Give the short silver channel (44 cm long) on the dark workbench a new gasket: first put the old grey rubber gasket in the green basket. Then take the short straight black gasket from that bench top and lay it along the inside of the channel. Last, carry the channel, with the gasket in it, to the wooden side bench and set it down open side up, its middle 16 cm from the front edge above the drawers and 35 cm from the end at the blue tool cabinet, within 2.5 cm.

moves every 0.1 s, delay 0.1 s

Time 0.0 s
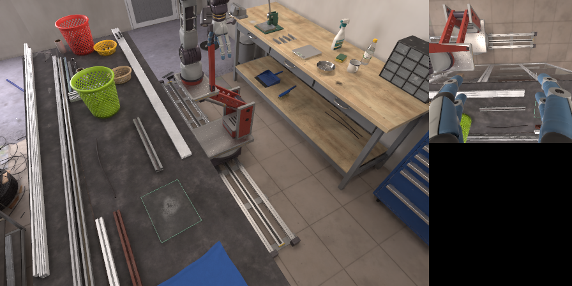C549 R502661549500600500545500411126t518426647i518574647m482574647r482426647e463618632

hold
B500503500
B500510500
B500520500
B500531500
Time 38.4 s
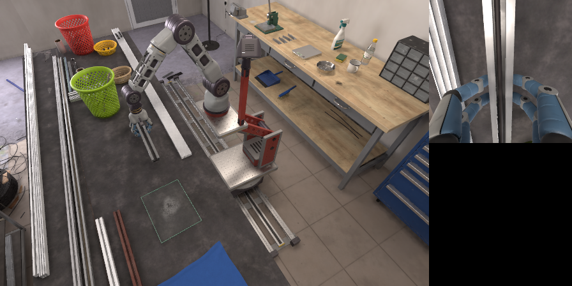C549 R397749495500600500411500455034t518476646i518525646m482525646r482476646e459629535

hold
B500499501
B500499505
B500500509
B500501514
B500500519
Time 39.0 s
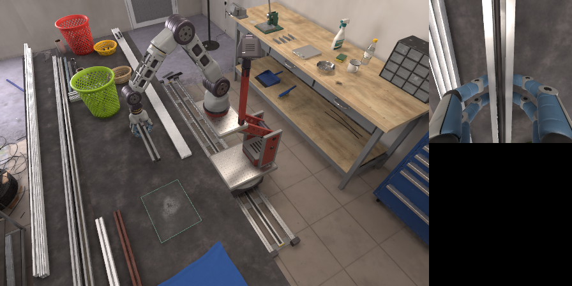C549 R399749492500600500412500453034t518476646i518525646m482525646r482476646e460629533

B500500523
B500500528
B500500532
B500500537
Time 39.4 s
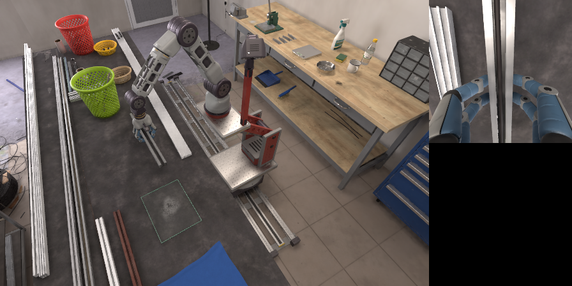C549 R405750483500600500415500448034t518476646i518525646m482525646r482476646e463629528

B500500541
B500500545
B500500548
B500500552
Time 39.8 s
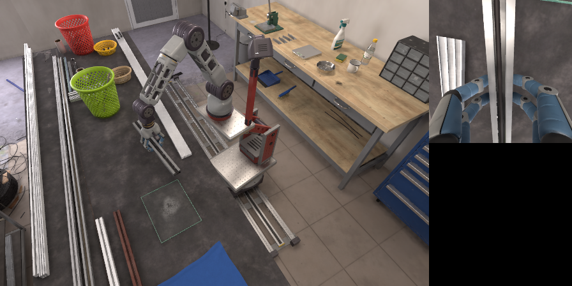C549 R419749466500600500422500438034t518476646i518525646m482525646r482476646e471629519

B500500556
B500500560
B500500564
B500500567
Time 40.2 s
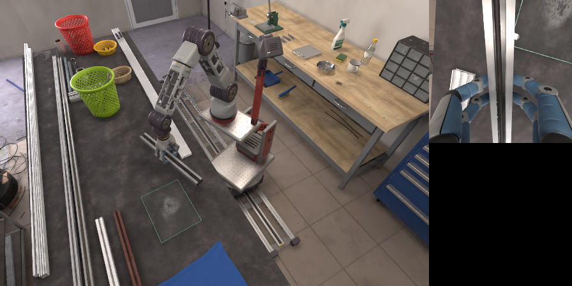C549 R444750444500600500435500424034t518476646i518525646m482525646r482476646e487629504

B500500569
B500500572
B500500575
B500500577
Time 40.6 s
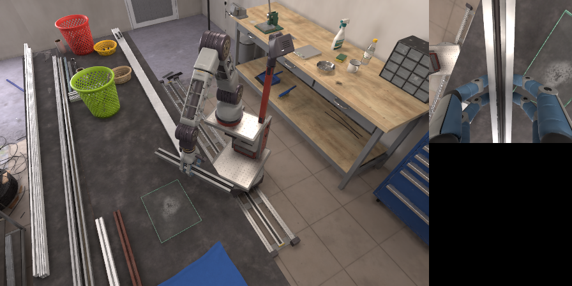C549 R476750426500600500453500412034t518476646i518525646m482525646r482476646e507629494

B500500579
B500500581
B500500582
B500500584
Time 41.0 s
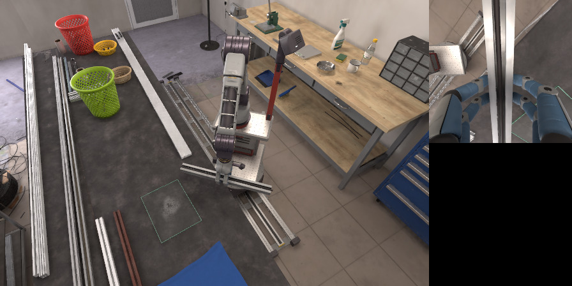C549 R517750414500600500475500403034t518476646i518525646m482525646r482476646e530629487

B500500585
B500500586
B500500586
B500500587
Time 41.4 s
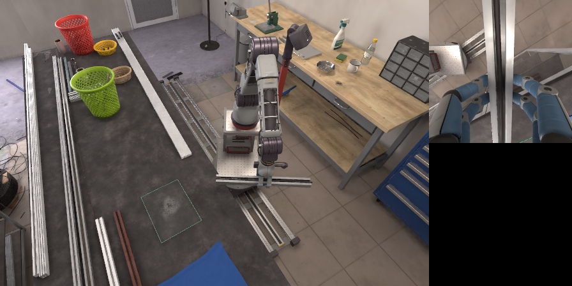C549 R562750412500600500501500400034t518476646i518525646m482525646r482476646e557629486

B500500588
B500500588
B500500587
B500500586
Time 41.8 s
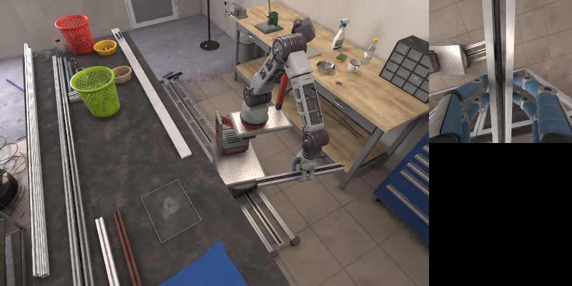C549 R608750423500600500527500404034t518476646i518525646m482525646r482476646e583629492

B500500585
B500500584
B500500583
B500500581
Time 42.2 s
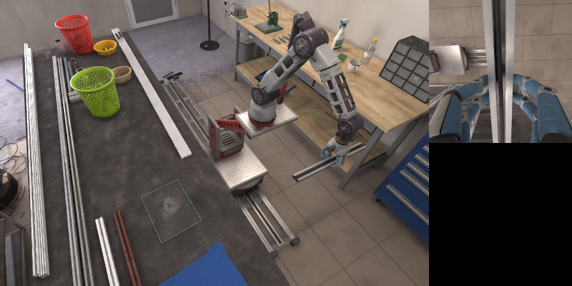C549 R647750444500600500551500414034t518476646i518525646m482525646r482476646e605629505

B500500579
B500500577
B500500575
B500500573
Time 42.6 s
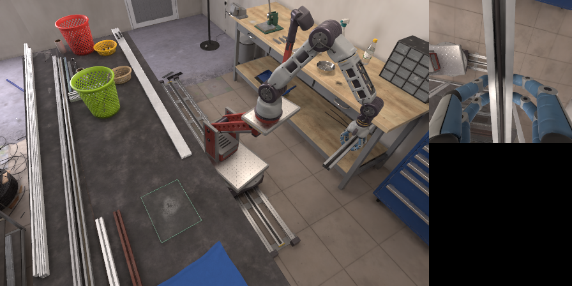C549 R678750472500600500570500428034t518476646i518525646m482525646r482476646e623629521

B500500570
B500500567
B500500564
B500500561
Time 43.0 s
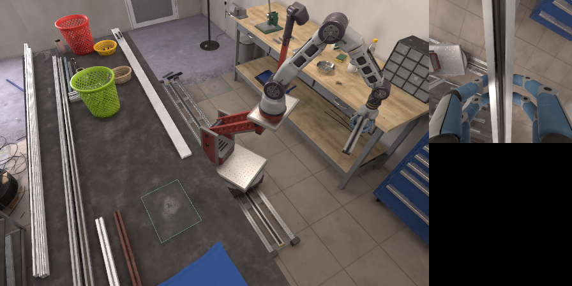C549 R699750502500600500583500445034t518476646i518525646m482525646r482476646e634629538

B500500557
B500500553
B500500550
B500500546
